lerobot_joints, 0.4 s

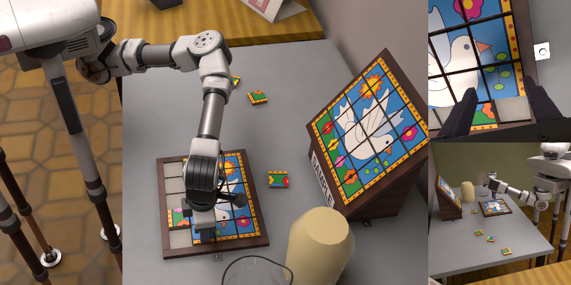R joints 41 109 99 86 68 88 -106, 312 -546 51, 3 9 -100, -30 -95 -10, 59. Torso joints 618. Base. Camera 89 -1083 960, 29 62 -73, 90 -43 -1
{"j1.pos": 40.8, "j2.pos": 109.2, "j3.pos": 99.2, "j4.pos": 85.6, "j5.pos": 68.3, "j6.pos": 88.3, "j7.pos": -105.9, "grip.pos": 54, "t1.pos": 617.7, "forward.pos": 0.0, "left.pos": 0.0, "turn_left.pos": 0.0}

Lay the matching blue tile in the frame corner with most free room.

{"j1.pos": 24.8, "j2.pos": 109.2, "j3.pos": 91.3, "j4.pos": 103.0, "j5.pos": 69.8, "j6.pos": 89.0, "j7.pos": -109.2, "grip.pos": 54, "t1.pos": 616.7, "forward.pos": -0.1, "left.pos": 0.0, "turn_left.pos": 0.0}
